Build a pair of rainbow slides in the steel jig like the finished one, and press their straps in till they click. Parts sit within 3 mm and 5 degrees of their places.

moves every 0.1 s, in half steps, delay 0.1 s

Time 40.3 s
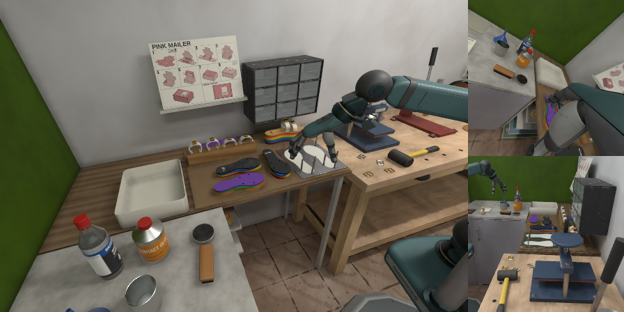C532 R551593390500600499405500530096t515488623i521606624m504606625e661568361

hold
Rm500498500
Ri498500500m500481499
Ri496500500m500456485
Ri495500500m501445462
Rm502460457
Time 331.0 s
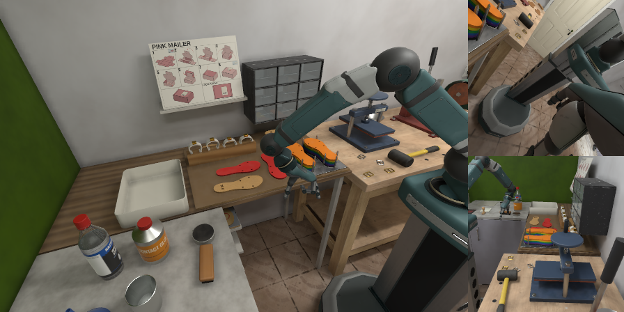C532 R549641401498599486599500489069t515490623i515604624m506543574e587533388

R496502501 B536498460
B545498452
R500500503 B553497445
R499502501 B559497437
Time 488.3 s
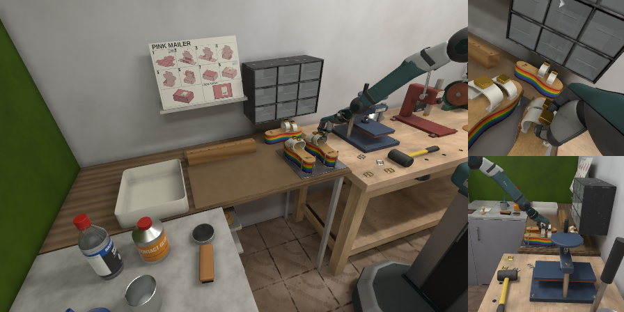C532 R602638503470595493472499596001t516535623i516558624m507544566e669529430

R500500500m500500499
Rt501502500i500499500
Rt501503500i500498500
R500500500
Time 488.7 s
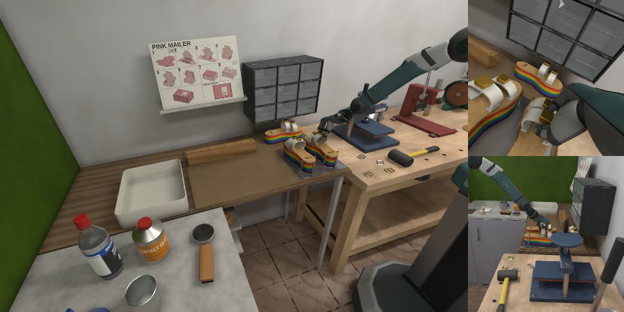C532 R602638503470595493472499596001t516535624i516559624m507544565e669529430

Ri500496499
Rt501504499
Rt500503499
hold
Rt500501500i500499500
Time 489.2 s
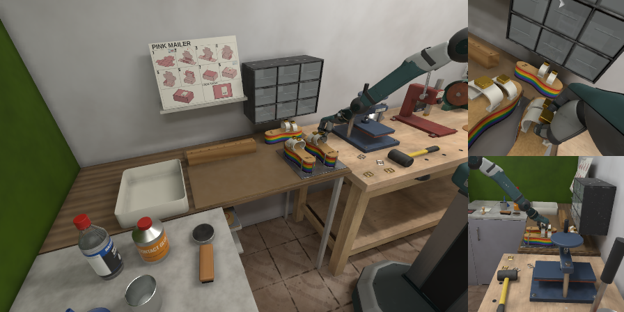C532 R602638503470595493472499596001t516535624i516558624m507544565e669529430

R498502501t500500501i500500501
Rt500498500i500502500
Rt500496500i500504500
R500482500t500489500i500511500m500500502
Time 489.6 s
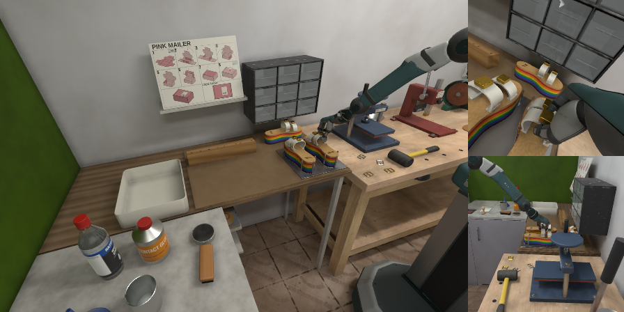C532 R602639503470595493472499596004t516533624i516560625m507544565e669529430

R501450502499500498500t499488500i499511500m500499505
R501442502498500497500t499505500i500497500m499500509
R502466499t499508500i499496500m499500507
R500492500i500496500
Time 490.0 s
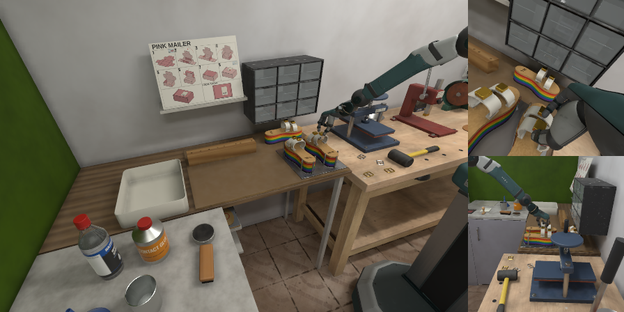C532 R602630503471595491472500596009t515530625i515565625m506543573e672525427

Rt500505500i500496500
Rt500504500
Rt500504500i500495500
Rt500505500i501495500
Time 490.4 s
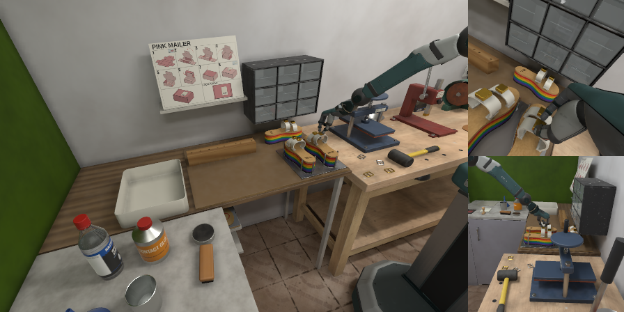C532 R602630503471595491472500596002t515535625i515561625m506543574e672525427

Rt500505500i501495500
Rt500506499i501495500
Ri500499499
Rt500506498i501495498m500500499
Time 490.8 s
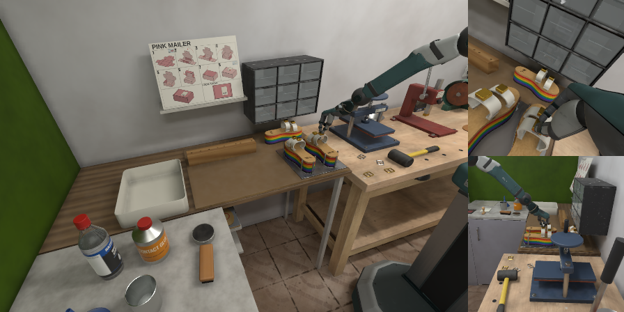C532 R602630503471595491472500596000t516538625i516558626m506544574e672525427

Rt500509497i501491497m500500497
R498504501t500509497
R498510504m500500497
R498520504m500500497
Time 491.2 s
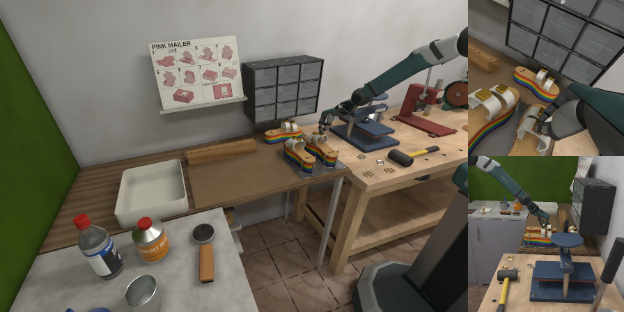C532 R602630503471595492472500596000t516538625i516557626m506544571e672526427

R500530503m500500497
R500538503
R500546503m500500497
R498548504
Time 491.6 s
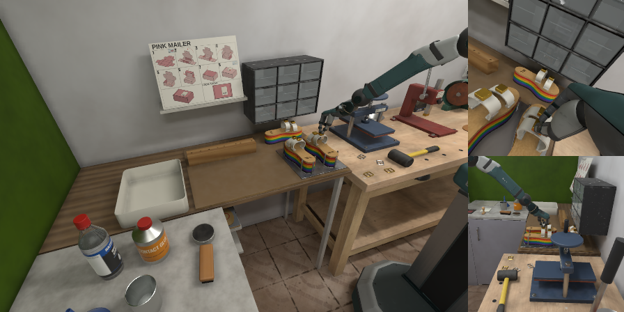C532 R602630503470595492472499596000t516538625i516557626m506544568e671526428

R498550504m500500497
hold
Rm500500497
hold
R498536504
R498514504
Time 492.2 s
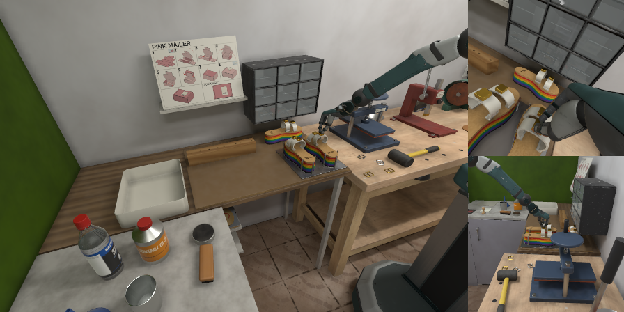C532 R602630503470595492472499596000t516538625i516557626m506544563e671526428

R501496502t499505499i500496499m500501500
R506480498t499484503i499517503m500499503
R528462488502500499500t499460501i498539501m500499507
R558448471502498496500t500454498i499544498m500499509
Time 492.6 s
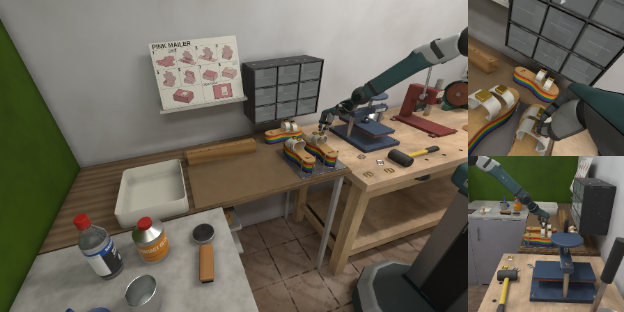C532 R604626502471595491472500596022t515522628i515575629m506543567e674523425

R579444459503498493500
R584446456501498492500i501512497m500501504
R585448454501500492500
R585450454501500492500
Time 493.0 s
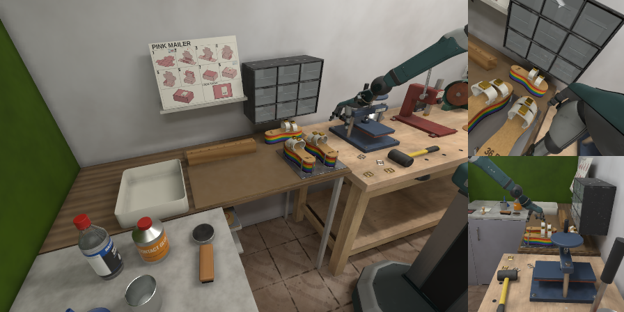C532 R621615493476597493471500596068t515490624i515603625m506544574e686513412

R577456460501500492500m500500501
R560466467
R538478481499500496500
R517492493
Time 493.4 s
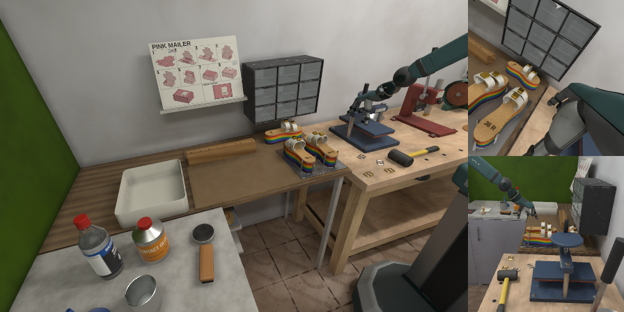C532 R634607486480598494471500596068t515490623i515603625m506544574e696508400

hold
hold
R500500500
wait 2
R500498500
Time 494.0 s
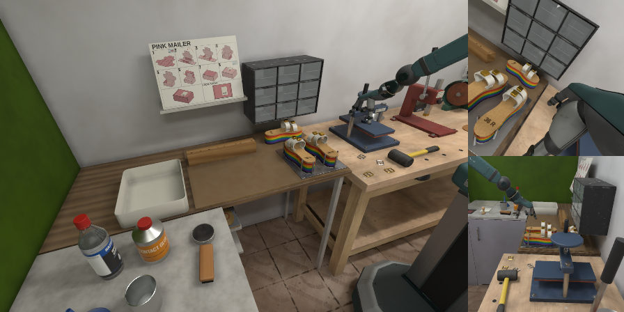C532 R635607486480598494471500596068t515490623i515603625m506544574e696508400

hold
R502498499
hold
hold
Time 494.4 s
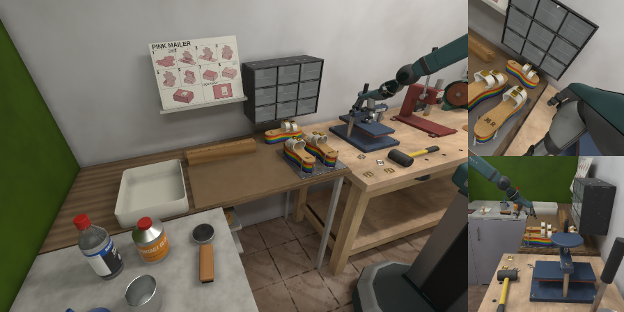C532 R635607486480598494471500596068t515490623i515603625m506544574e696508400

hold
hold
hold
hold
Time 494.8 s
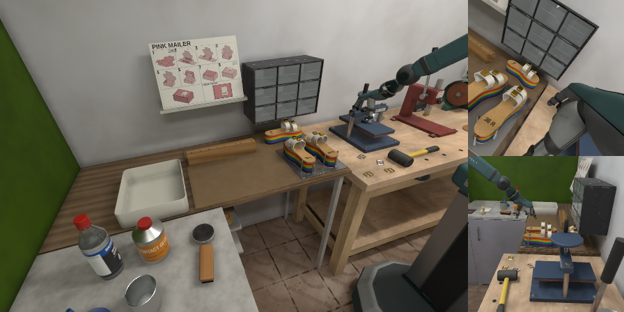C532 R635607486481598494471500596068t515490623i515603625m506544574e696508400

hold
hold
hold
hold
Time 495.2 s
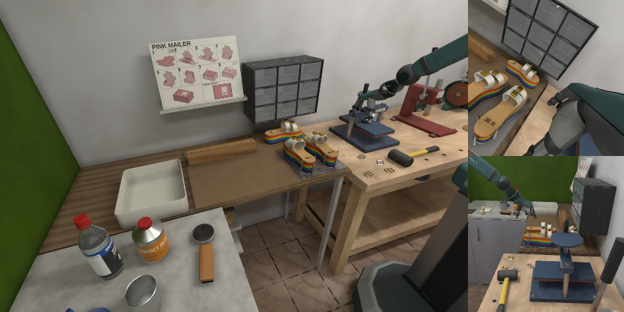C532 R635607486480598494471500596068t515490623i515603625m506544574e696508400

done
